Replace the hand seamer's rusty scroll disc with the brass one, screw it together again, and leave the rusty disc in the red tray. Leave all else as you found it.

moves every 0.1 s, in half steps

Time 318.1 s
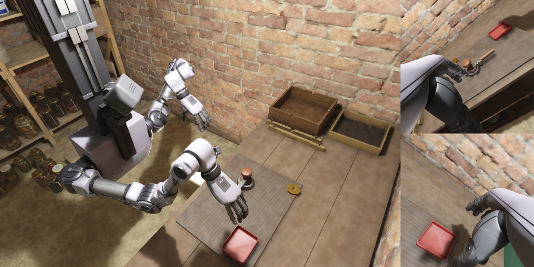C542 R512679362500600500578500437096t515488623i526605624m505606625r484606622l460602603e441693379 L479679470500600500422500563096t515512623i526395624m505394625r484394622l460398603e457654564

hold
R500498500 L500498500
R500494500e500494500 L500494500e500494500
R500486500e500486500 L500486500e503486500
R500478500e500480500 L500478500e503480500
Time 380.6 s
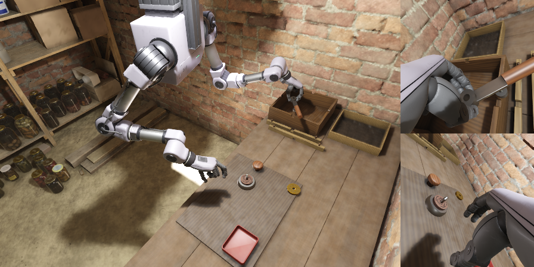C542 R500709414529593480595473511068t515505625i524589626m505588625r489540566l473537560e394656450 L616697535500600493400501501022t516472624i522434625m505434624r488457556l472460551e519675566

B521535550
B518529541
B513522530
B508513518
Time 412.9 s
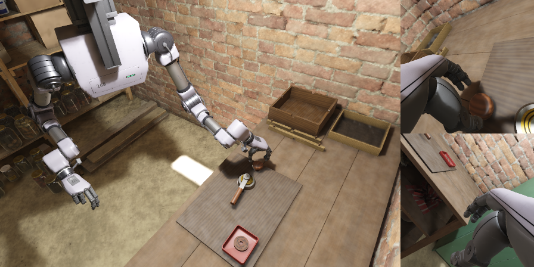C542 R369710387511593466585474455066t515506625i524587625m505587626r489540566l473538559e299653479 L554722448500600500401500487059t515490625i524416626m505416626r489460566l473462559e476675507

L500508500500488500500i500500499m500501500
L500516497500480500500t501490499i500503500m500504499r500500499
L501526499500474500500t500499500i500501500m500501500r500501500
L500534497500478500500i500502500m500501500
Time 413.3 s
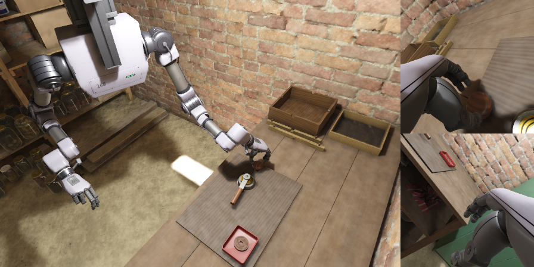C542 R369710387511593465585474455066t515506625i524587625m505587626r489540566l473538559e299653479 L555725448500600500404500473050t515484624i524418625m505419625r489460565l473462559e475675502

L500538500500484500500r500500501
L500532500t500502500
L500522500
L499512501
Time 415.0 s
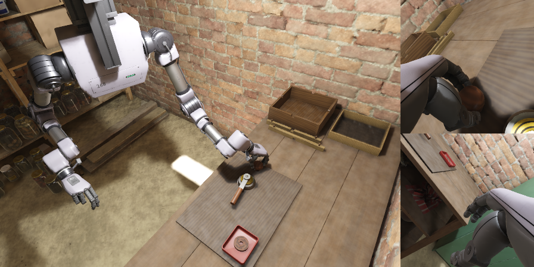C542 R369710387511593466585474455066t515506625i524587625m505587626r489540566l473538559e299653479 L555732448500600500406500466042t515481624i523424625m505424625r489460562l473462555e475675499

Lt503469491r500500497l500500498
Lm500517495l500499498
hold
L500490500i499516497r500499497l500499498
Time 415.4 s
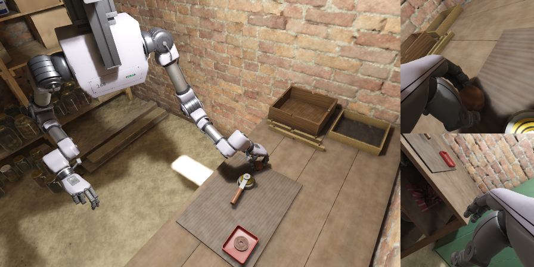C542 R369710387511593466585474455066t515506625i524587625m505587626r489540566l473538559e299653479 L554732448500600500406500466042t515481624i523424625m505424625r489460559l473461553e475675499

L499478499500498500500
L497464494500490500500
L495454491500482500500r500499499l500499499
L491448487500474500500
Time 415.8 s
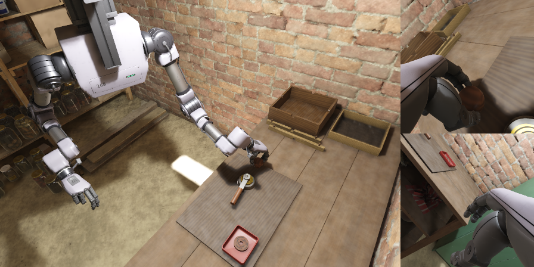C542 R369710387511593466585474455066t515506625i524587625m505587626r489540566l473538559e299653479 L554725447500600500409500459042t515481624i523424625m505424625r488459557l473461552e475674498

L487452485500468500500
L484456479501466501500
L481462476501464501500
L480474472500464500500
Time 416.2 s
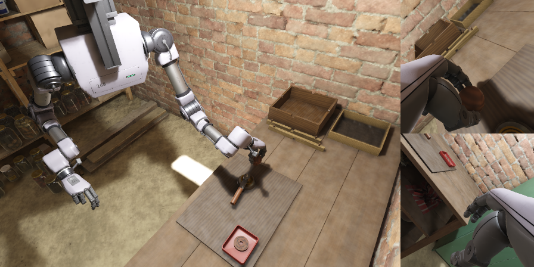C542 R369710387511593465585474455066t515506625i524587625m505587626r489540566l473538559e299653479 L550715442500600499424500435042t515481624i523424625m505424625r488458556l472460551e475673488

L475484469501464499500
L471492464501464501500
L470498460501466501500
L468502459500468500500
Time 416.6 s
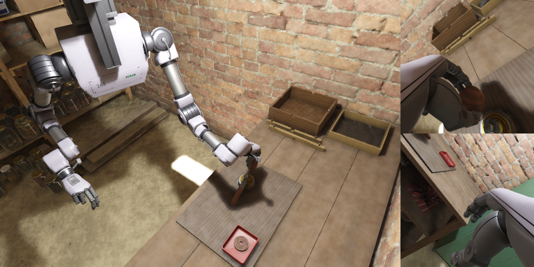C542 R369710387510593465585474455066t515506625i524587625m505587626r489540566l473538559e299653479 L544713436500600500441500419042t515481624i523424625m505424625r488458556l472460551e474669475

L467504460500468500500
L475506469500476500500
L483506478500484500500
L491504490500488500500
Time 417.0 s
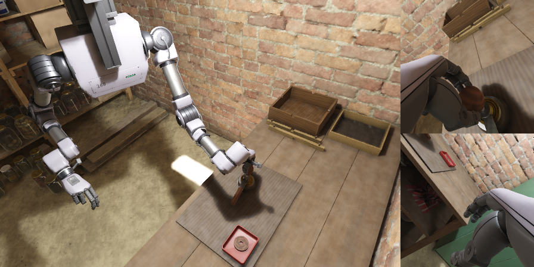C542 R369710387510593465585474455066t515506625i524587625m505587626r489540566l473538559e299653479 L538714428500600500458500409042t515481624i523424625m505424625r488458556l472460551e473665466

L497502497500486500500
L500500500
hold
hold
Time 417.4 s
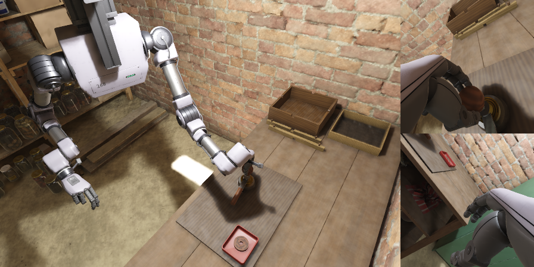C542 R369710387511593466585474455066t515506625i524587625m505587626r489540566l473538559e299653479 L538715428501600500463500407042t515481624i523424625m505424625r488458556l472460551e474664465

L497504494507500496500
L495508488515500492500
L495510488512500492500
L500506497
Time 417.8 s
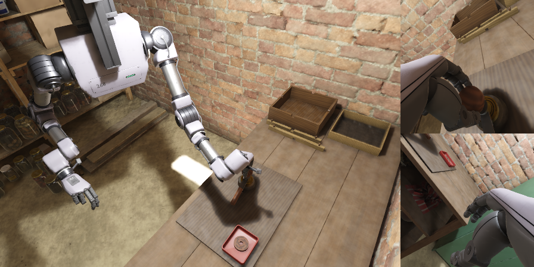C542 R369710387510593465585474455066t515506625i524587625m505587626r489540566l473538559e299653479 L538716427505600507463508407042t515481624i523424625m505424625r488458556l472460551e473662461

L503504503
L501504504
L501502504
L503502506
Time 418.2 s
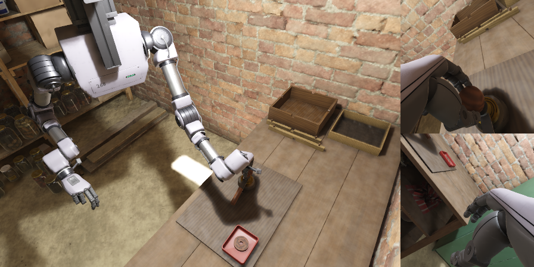C542 R369710387511593466585474455066t515506625i524587625m505587626r489540566l473538559e299653479 L538717427505600507463509407042t515482624i523425625m505424625r488458556l472460551e473662461

L503502503496500501500
L500502503493500504500
L500504503488500505500
L501504501490500504500
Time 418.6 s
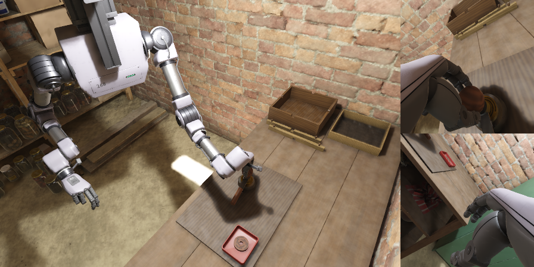C542 R369710387511593466585474455066t515506625i524587625m505587626r489540566l473538559e299653479 L538717428502600501463502407042t515482624i523425625m505424625r488458556l472460551e474664464

L501502501494500503500
hold
L500500500
hold
hold
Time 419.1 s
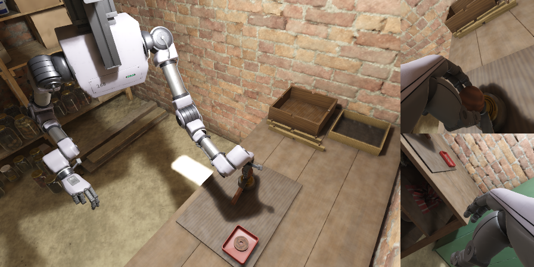C542 R369710387511593466585474455066t515506625i524587625m505587626r489540566l473538559e299653479 L538718428502600500463500407042t515482624i523425625m505424625r488458556l472460551e474664465

L500500500500500503500t505469491m500516495r500499499
L500502500501504504500
L501502499500528503500
L501502499500556500500
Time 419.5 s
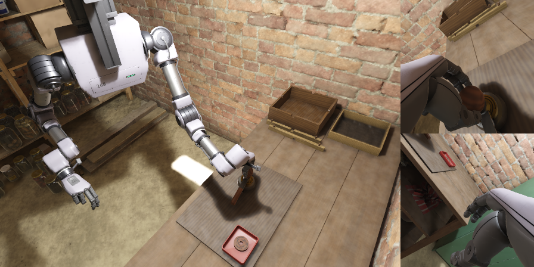C542 R369710387511593466585474455066t515506625i524587625m505587626r489540566l473538559e299653479 L538718428499600500450500413042t516482624i523424625m505425625r488457555l472460551e473665466

L499502499500582500500
L500502497500602500500
L499502499499612501500
L499504499497610500500t502469491
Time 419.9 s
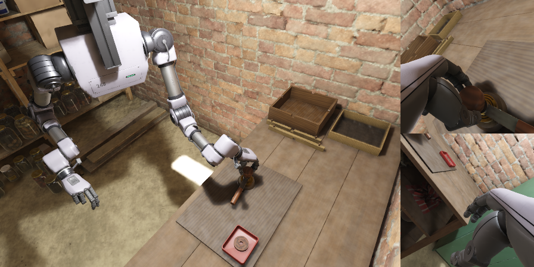C542 R369710388511593466585474455066t515506625i524587625m505587626r489540566l473538559e299653479 L538718428499600501408499461042t516482624i523424625m505425625r488457555l472460551e464674481

L499504499497610500500
L499504499497610500500
L499504499497610500500
L499504499499610501500
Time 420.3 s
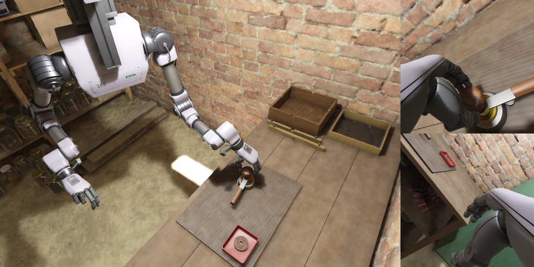C542 R369710388511593466585474455066t515506625i524587625m505587626r489540566l473538559e299653479 L538718428500600501414499551042t515482624i523425625m505425625r488457555l472460551e465677501

L499504499499612501500
L499504499499610501500
L499504501499612501500
L499504501497610503500
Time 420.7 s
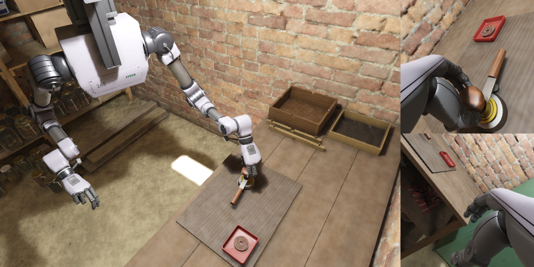C542 R369710388511593466585474455066t515506625i524587625m505587626r489540566l473538559e299653479 L538718428501600501479499598042t515482624i523425625m505425625r488457555l472460551e481672514

L500504500498610504500
L500504500500610503500
L500504500500612503500
L500504500500614503500t501475494i499512498m500511497
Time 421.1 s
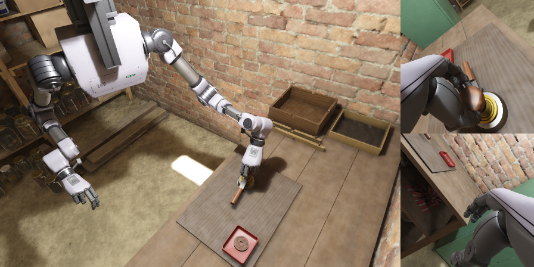C542 R369710388511593465585474455066t515506625i524587625m505587626r489540566l473538559e299653479 L538718428501600500558500582042t516482624i523425625m505425625r488457555l472460551e497664505

L500504500500612503500t500492499i500504499m500504499
L500504500501608501500t499500500i500499500m500499500
L499504501501592501500t499501500
L499502501501574501500t499501500
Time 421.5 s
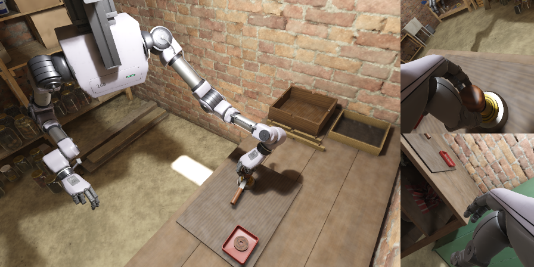C542 R369710387510593465585474455066t515506625i524587625m505587626r489540566l473538559e299653480 L538719428500600499596500528046t516484624i523423625m505424625r488457555l472460551e501656480

L497500503501542501500t500501500i500501500m500499500
L499500501503514500500t500502500i500498500m500497500
L499500501t499506500i501494500m500493500r500501503l500501502
Li501493500r500503506l500501504
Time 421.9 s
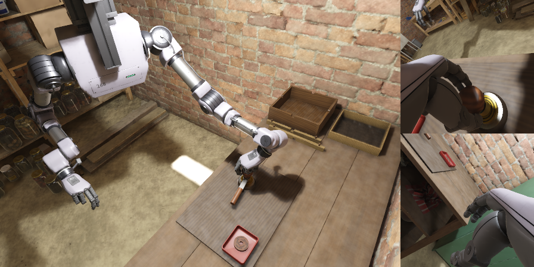C542 R369710387511593465585474455066t515506625i524587625m505587626r489540566l473538559e299653479 L538719428500600500600500510052t516487625i523421625m505420625r488457556l472461552e501653474

L500500500500496500500t499502500i500497500m500497500r500502507l501502505
L500500500500472500500r500502506l500501505
L500500500500444500500t500498500i500502500m500501500r500500505l500501504
L500502503500416500500r500500503
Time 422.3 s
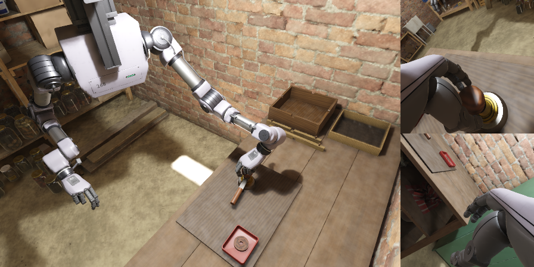C542 R369710387511593466585474455066t515506625i524587625m505587626r489540566l473538559e299653479 L538719428500600500595500530057t515489625i524417625m505417625r489460564l473462558e501657481

L500500500500396500500r500500502
L499500501499388501500l500500501
L497500500499388501500
L497500500499388501500
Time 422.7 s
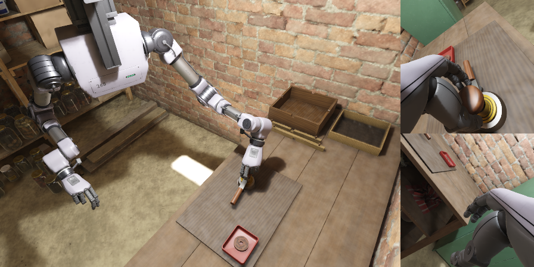C542 R369710388511593466585474455066t515506625i524587625m505587626r489540566l473538559e299653479 L538719428500600502536499593055t515489625i524418625m505418625r489460566l473463559e496665506

L499498499497388500500
L499498499497388500500
L499498499499386499500
L500500497499388499500
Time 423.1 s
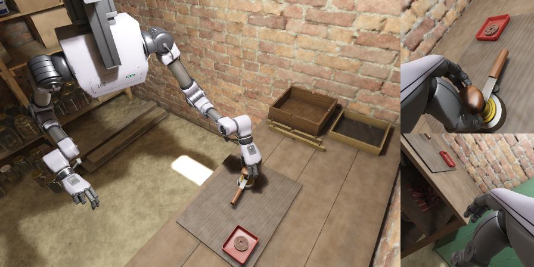C542 R369710388510593466585474455066t515506625i524587625m505587626r489540566l473538559e299653479 L538719428499600500455499589055t515489625i524418625m505418625r489460566l473463560e481672514

L500500497500388497500
L500500500501388499500
L499498499501388499500
L501498499501386499500
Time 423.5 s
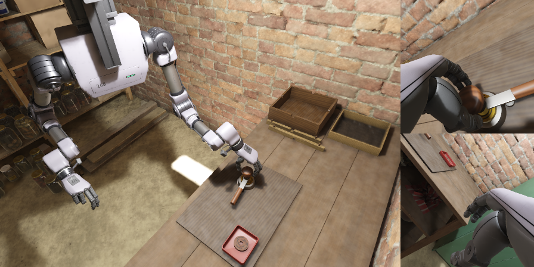C542 R369710387510593465585474455066t515506625i524587625m505587626r489540566l473538559e299653480 L538719428498600499404498527055t515489625i524418625m505418625r489460566l473463560e465677501

L500498497503388497500
L501498499503388497500
L501498499501386499500
L501498499503388500500
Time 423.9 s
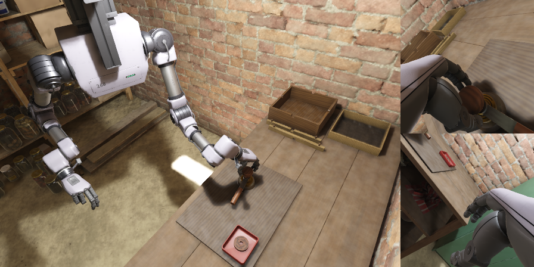C542 R369710387510593465585474455066t515506625i524587625m505587626r489540566l473538559e299653480 L538719428499600499410499456055t515489625i524418625m505418625r489460566l473463560e464674481

L501498499503390500500t500499500i500502500m500501500
L500498500503406500500t500495500i500505500m500505500
L501498501503432500500t500492500i499508500m500508500
L501498501503484500500t500489500i499510500m500511500
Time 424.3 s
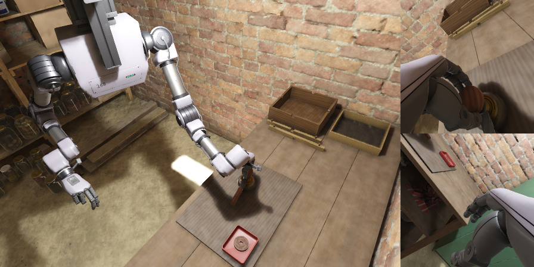C542 R369710387511593465585474455066t515506625i524587625m505587626r489540566l473538559e299653479 L539718428500600499459499409046t515484625i523423625m505423625r489460566l473463560e473665466

L500498500501542501500t500500499i500501500m500499500
L496502498500582500500t501490498i500504499m500504498r500500499l500500499
L496504498500604500500t501477495i499509498m500509497r500500497l500500497
L497504500500612500500t502470492i499515497m500515496
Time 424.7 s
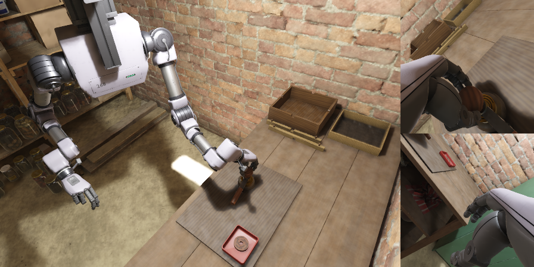C542 R369710387511593466585474455066t515506625i524587625m505587626r489540566l473538559e299653479 L538718427499600500414499450042t516481624i523424625m505423625r489460564l473462558e466672476

L499502501500614500500t501472493r500500497
L499504501499612499500t502470492i499517497m500517496r500500497l500500498
L500504503499612499500l500500498
L498504504499614499500i499515497r500500497l500500498
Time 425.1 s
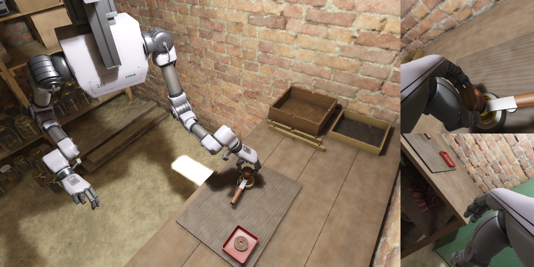C542 R369710387511593466585474455066t515506625i524587625m505587626r489540566l473538559e299653479 L538718427499600500405499530041t515482624i523426625m505425625r489460561l473462555e463677495

L498506504499614501500t502469491m500515495r500499497l500500498
L500506503499612501500
L500506503499612501500r500499498l500499498
L500506503497614500500
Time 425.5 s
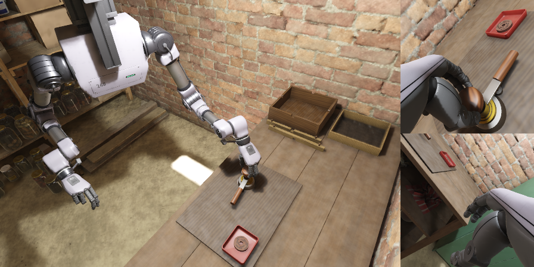C542 R369710388511593466585474455066t515506625i524587625m505587626r489540566l473538559e299653479 L538718428499600501449499586041t515482624i523426625m505425625r488459558l473462553e476674512

L503506503497612500500m500514496r500499498l500499498
L503506503499612501500
L503506503499612501500
L504504502499614501500r500499499l500499499
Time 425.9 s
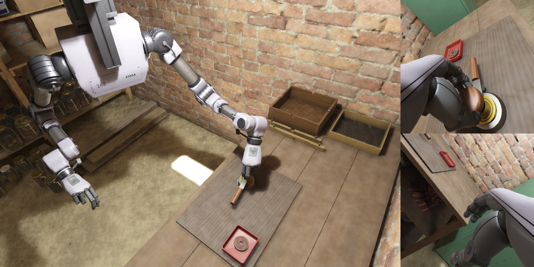C542 R369710388511593466585474455066t515506625i524587625m505587626r489540566l473538559e299653479 L537718428500600501530499595041t516482624i523426625m505425625r488458556l473461551e494666510

L503506500499612501500t501476494i499511498m500511497r500499500
L504506499499612501500t500492499i500504499m500504499
L504506499499612501500t499501500i500501500m500501500r500501500l500501501
L500504497500594500500i500501500m500500499r500501500
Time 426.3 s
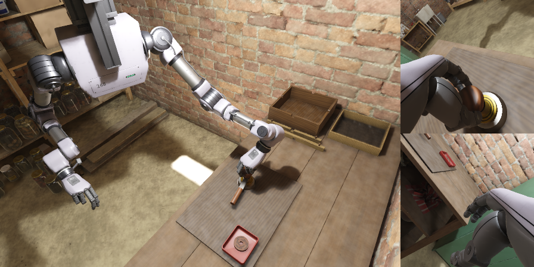C542 R369710387510593465585474455066t515506625i524587625m505587626r489540566l473538559e299653480 L538719428500600499594500535045t517484624i523424625m505424625r488458556l473461551e501658486

L499502499501572501500t498501500i500501500m500499500
L499500501501542501500t499500500i500501500
Lt500502500i500498500m500497501
Lt500505500i501494500m500494500r500501503l500500502
